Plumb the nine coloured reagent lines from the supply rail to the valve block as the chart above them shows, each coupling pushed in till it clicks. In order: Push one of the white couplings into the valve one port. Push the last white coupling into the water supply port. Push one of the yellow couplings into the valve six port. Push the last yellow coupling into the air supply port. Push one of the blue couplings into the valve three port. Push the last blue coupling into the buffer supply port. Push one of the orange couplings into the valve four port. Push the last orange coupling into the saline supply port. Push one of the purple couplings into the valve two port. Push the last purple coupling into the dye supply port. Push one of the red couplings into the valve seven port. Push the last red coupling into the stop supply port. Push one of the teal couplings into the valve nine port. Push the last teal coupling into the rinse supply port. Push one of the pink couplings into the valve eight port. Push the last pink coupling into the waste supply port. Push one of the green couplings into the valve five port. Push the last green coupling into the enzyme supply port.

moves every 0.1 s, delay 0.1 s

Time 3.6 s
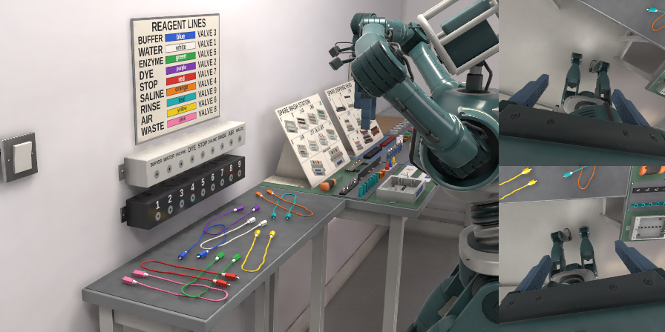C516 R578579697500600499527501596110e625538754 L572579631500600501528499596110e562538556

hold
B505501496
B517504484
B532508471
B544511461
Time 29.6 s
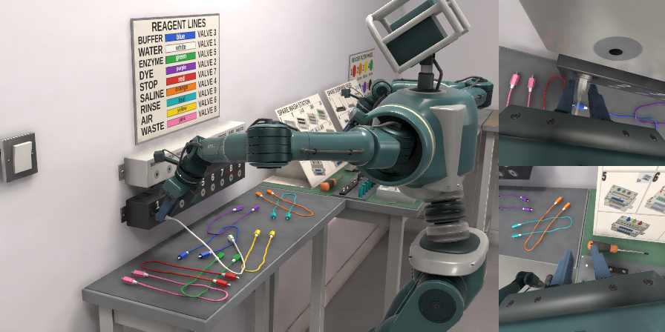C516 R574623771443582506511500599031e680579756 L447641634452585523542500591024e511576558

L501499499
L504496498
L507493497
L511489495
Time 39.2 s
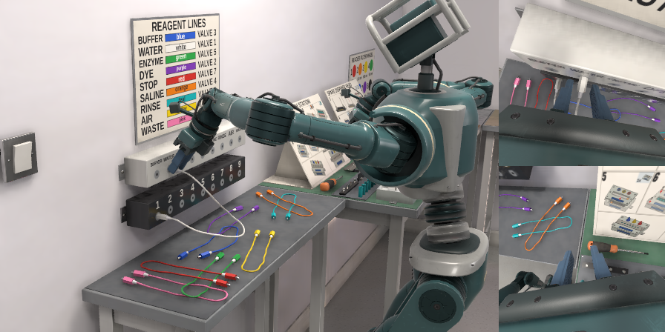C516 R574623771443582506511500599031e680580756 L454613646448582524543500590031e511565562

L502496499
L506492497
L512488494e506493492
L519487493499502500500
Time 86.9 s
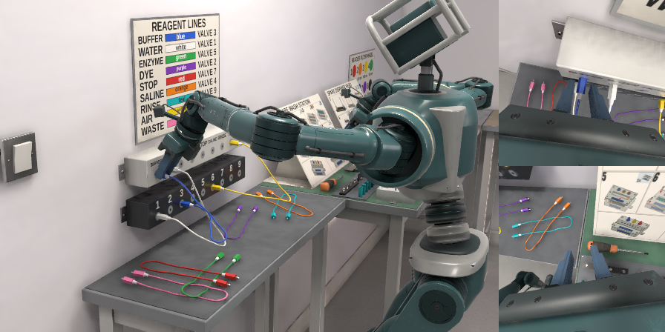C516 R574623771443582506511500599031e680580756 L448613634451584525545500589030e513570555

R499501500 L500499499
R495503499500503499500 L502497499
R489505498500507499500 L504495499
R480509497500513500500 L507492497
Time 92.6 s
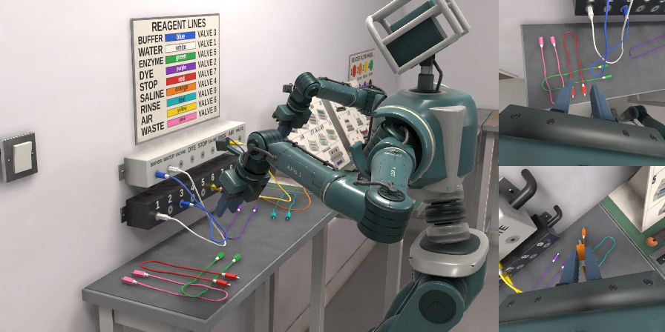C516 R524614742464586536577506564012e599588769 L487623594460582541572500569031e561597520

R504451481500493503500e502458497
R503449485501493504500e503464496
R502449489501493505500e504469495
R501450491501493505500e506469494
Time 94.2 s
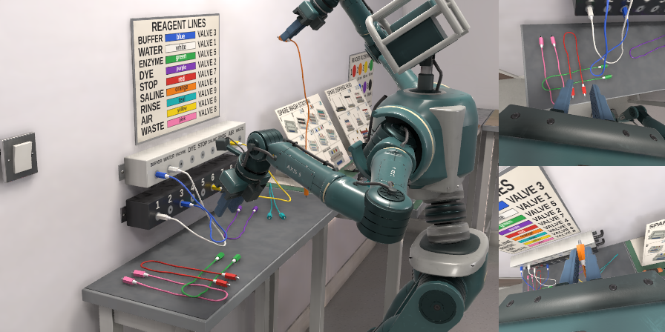C516 R525533726431568526546512588012e602542756 L487623594460582541572500569031e561598520

R487456480500496504500
R485464476500497503500
R484473473499497503500
R482482469498497503500
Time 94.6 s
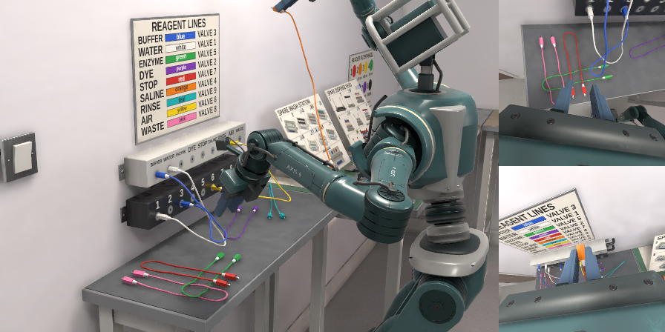C516 R519514717427565522540514591012e596532743 L487623594460582541572500569031e561598520

R480489467498497501500
R479496466497497500500
R479502465496498500500e486495475
R481508467496498499500
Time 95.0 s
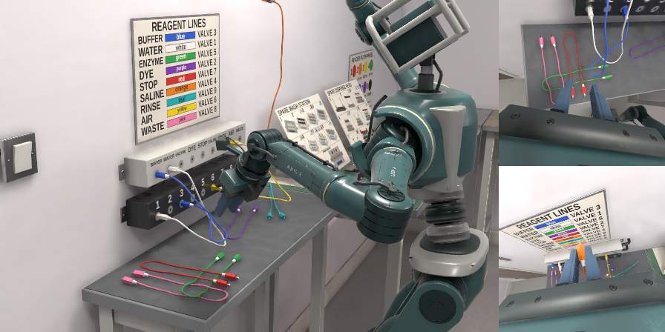C516 R511509702425564517536518592012e589528731 L487623594460582541572500569031e561598520

R482514468497498498500
R483525471497499497500
R485534474497499496500
R487541479498499496500
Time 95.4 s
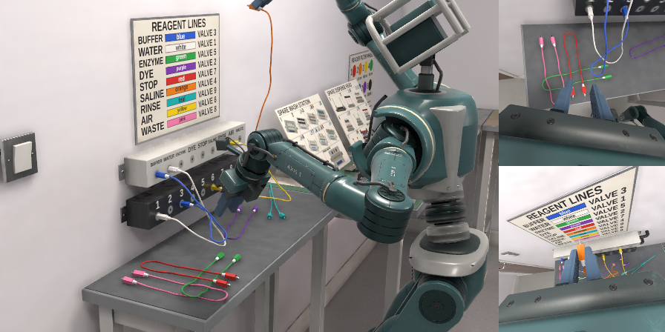C516 R503516688427567512534521591012e582529722 L487623594460582541572500569031e561598520

R489546482498499495500e487515505
R491550483499500494500e488515505
R492550484499500494500
R493546486500500494500
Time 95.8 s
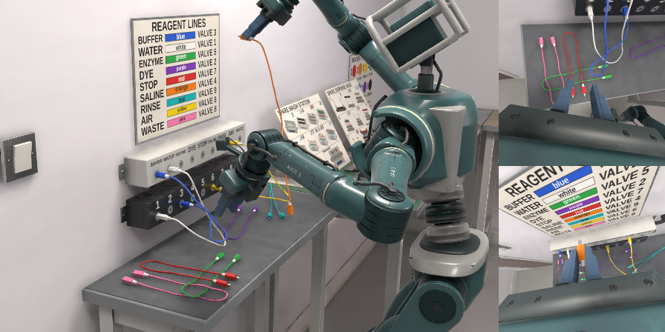C516 R498536679432573510535521591012e576535724 L487623594460582541572500569031e561598520

R493541488501500494500
R494536487501501494500
R495534487501501493500
R495534487502501494500e490509489
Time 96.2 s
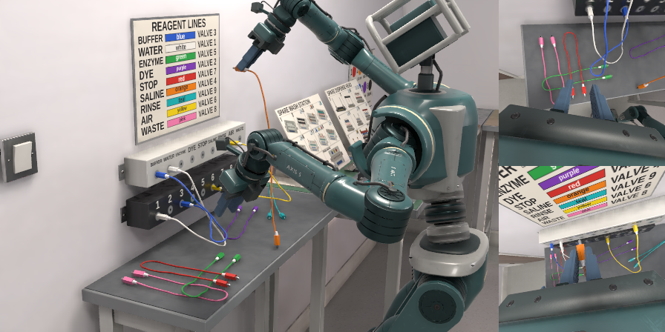C516 R495556672440579511538516591012e568543721 L487623594460582541572500569031e561598520

R494536485502501494500e490509488
R494538484501501495500
R493541483501501495500
R492544481502500495500
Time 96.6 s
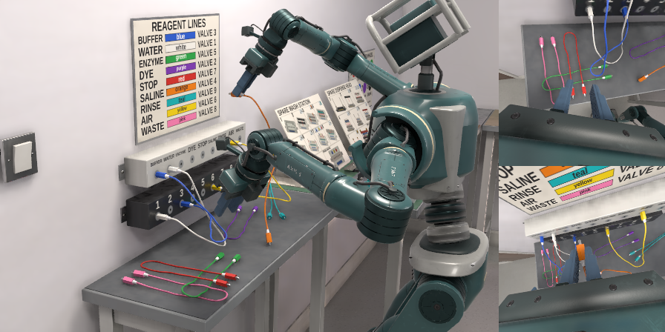C516 R492570667447583514541511591012e564547717 L487623594460582541572500569031e561597520

R492545479502501495500
R493547480502501496500
R493549482503501497500e490519482
R494550487503500498500e490523486
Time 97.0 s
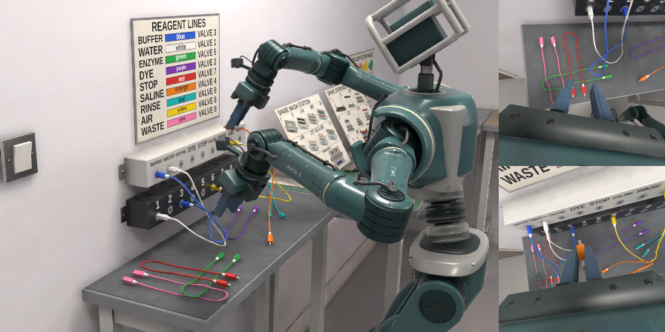C516 R489591658453587517543505590012e558556709 L487623594460582541572500569031e561597520

R496550492502500499500
R496550500502500500500
R494549507502500502500
R493548513502500504500
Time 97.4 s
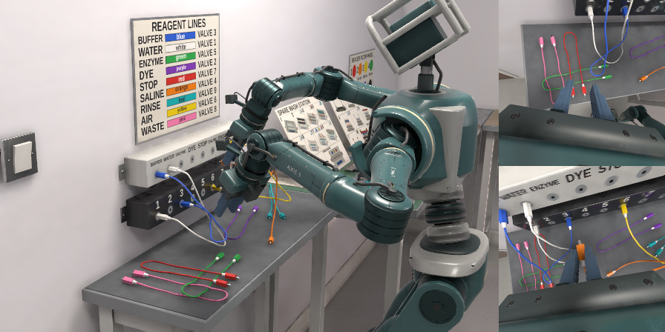C516 R486616655455586522543500590012e553570706 L487623594460582541572500569031e561598520

R491545516502500505500
R486538517502500504500e499517507
R482531516
R479521514501500501500
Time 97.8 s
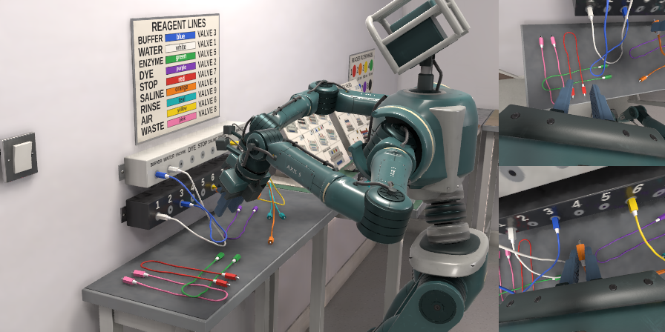C516 R482633661450583524543500590012e552577709 L487623594460582541572500569031e561598520

R479513512
R484506509
R490503506
hold
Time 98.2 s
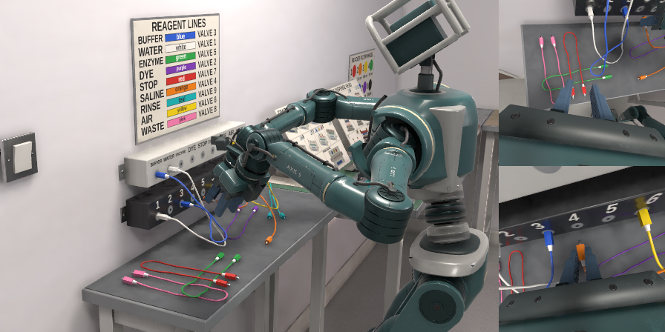C516 R473640666449582525544499590012e552582707 L487623594460582541572500569031e561598520

hold
R500500500
hold
R500500500
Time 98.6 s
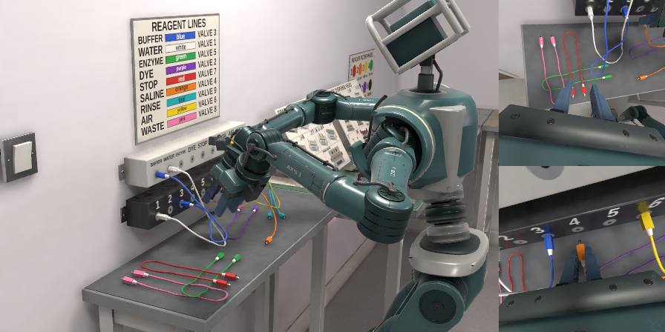C516 R472640667449582525543500590012e552583707 L487623594460582541572500569031e561598520

hold
R499500501
R496500502
R493500503499501499500
R492500504
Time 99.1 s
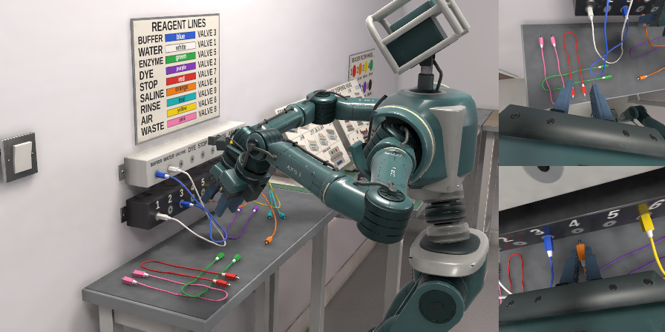C516 R471641667449582525544500590012e552583706 L487623594460582541572500569031e561598520

R492500504
R492500504
R492500504
R492499504
